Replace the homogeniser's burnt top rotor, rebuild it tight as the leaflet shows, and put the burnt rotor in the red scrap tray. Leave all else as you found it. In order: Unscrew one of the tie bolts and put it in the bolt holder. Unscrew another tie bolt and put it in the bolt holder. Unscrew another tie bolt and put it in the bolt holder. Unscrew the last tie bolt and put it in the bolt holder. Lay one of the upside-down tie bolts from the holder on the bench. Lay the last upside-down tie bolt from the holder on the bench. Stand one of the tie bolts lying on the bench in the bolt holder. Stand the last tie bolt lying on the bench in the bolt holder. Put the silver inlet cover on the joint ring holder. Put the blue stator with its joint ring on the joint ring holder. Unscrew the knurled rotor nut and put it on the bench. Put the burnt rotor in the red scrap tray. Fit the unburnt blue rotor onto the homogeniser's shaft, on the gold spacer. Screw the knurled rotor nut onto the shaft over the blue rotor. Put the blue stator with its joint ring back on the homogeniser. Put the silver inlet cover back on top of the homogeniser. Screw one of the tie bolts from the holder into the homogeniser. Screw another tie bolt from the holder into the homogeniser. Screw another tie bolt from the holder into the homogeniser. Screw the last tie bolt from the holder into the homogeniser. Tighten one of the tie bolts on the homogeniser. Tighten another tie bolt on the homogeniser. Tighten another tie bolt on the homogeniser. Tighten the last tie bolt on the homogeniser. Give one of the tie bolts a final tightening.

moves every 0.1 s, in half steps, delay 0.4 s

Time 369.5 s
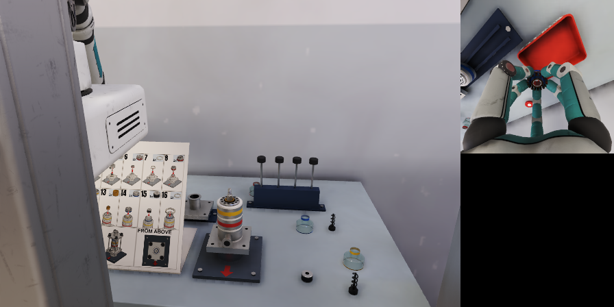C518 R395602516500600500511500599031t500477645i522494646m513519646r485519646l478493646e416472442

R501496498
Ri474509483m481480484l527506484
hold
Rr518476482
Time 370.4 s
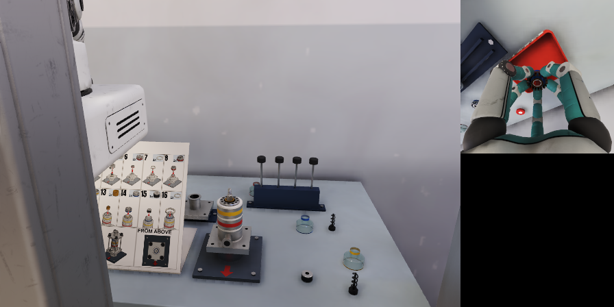C518 R389605517500600500511500599031t500477645i521493646m514519646r486520646l477494646e414477441

hold
Ri474510483m480481484r518476481l527506484
hold
hold
R500520496
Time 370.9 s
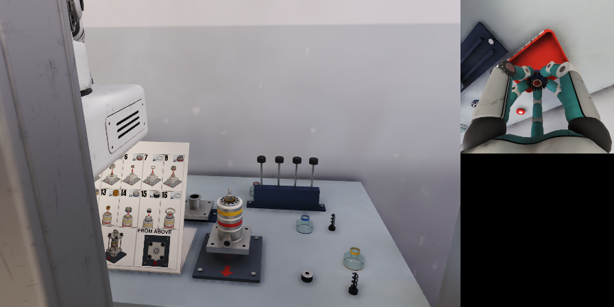C518 R390605517500600500511500599031t500477645i521493646m514519646r486520646l477494646e414477441

R498542492500502500500
R499558493i473506483m484479485r521478481l526510484
R501556498
R502544496i473505483m485478485r522479481l525511484
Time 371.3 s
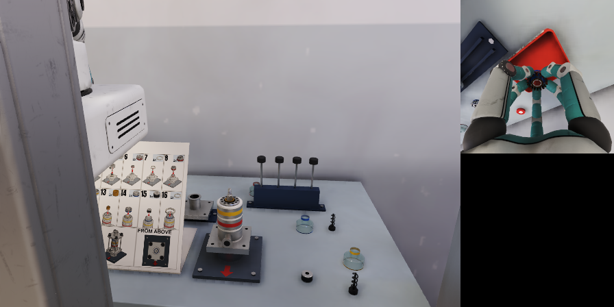C518 R390605517500600500511500599031t500477645i522495646m512520646r484519646l478492646e414477441

R502526496
hold
R502500496
hold
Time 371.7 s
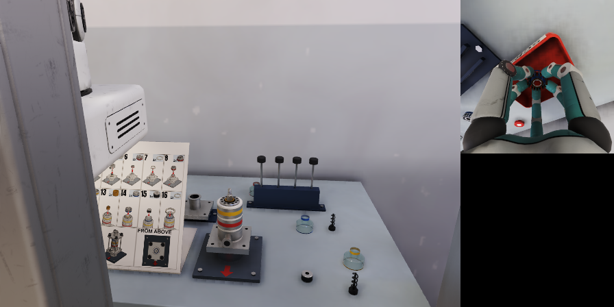C518 R389617516500600500512500599031t500477645i522495646m512520646r484518646l478492646e413487442

hold
Rt500510495i485503493m491489493r511488492l513505493
R503496499t500499500i499500500m499500500r500499500l501500500
R503490499i501500500m500501500r499500500l499500500
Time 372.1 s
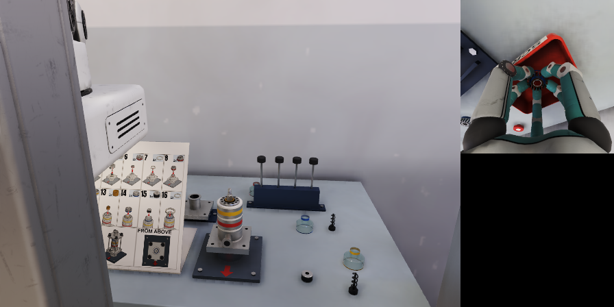C518 R389619516500600500512500599031t500477645i522494646m514520646r486519646l478493646e413491442

R502484496
R502474496t500500499i500500499m500500499r500500499l500500499
R501460498t500499499i500500499m500500499r500501499l500500499
R501440498t500495500i504498500m503503500r498504500l496499500
R503428499t500494501i506497500m504505500r498505500l494498500
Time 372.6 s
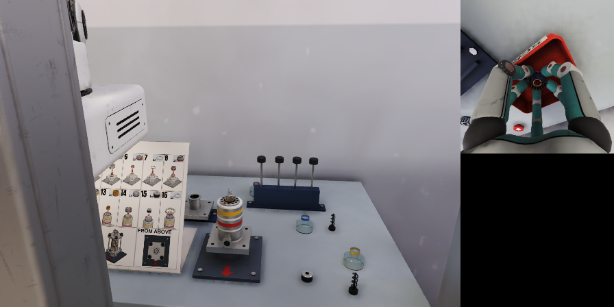C518 R389619516500600500512500599035t500475646i524494647m515521646r484520647l476492646e413490442

R511440497m503504500
R525464495498498499500r499502500
R557482492498494499500
R589490491500492500500
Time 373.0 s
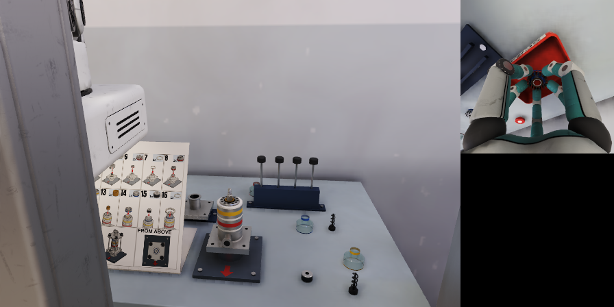C518 R389611516500600500512500599038t500473645i525493646m515522646r483522646l475492646e413482442

R613492488500490500500
R625492488500488500500
R630494486500488500500
R630494486500488500500
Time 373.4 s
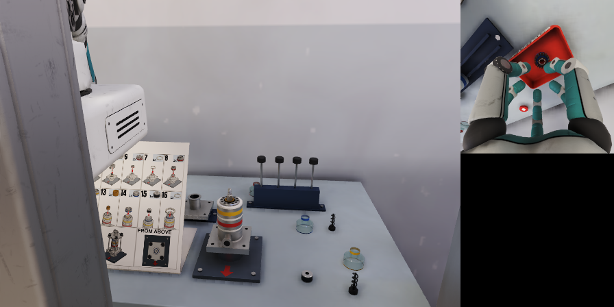C518 R397602516500600500509500600047t500468646i530491646m518526646r482526646l470490646e419470442

R630496486500488500500
R627496487500488500500
R613498488499490497500
R596500490499492497500
